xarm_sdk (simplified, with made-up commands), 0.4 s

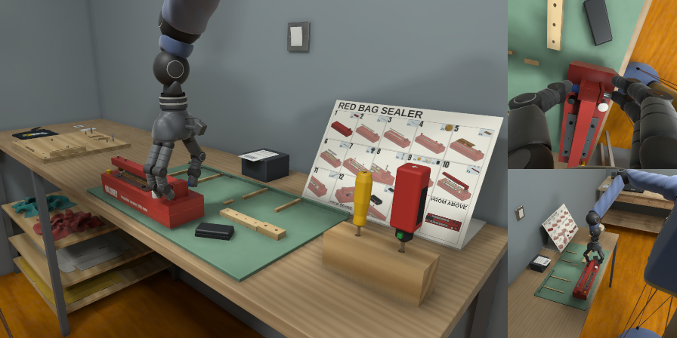R 589 -128 103, 0 0 -100, -94 -35 0, 67, tips 0 -46 177, 15 42 178, -15 44 178. Camera 260 -917 406, 54 79 -30, 82 -57 0
arm.set_servo_cartesian([588.9, -127.6, 103.1, 180.0, 0.0, -69.8])
arm.set_gripper_position(373)
arm.move_thumb(0.0, -46.1, 176.8)
arm.move_index(15.2, 42.3, 177.9)
arm.move_middle(-15.2, 44.4, 178.4)

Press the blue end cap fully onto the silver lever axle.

arm.set_servo_cartesian([588.8, -127.7, 102.9, 180.0, 0.0, -69.8])
arm.set_gripper_position(62)
arm.move_thumb(0.0, -11.6, 166.8)
arm.move_index(15.2, 18.9, 172.4)
arm.move_middle(-15.2, 18.6, 172.1)
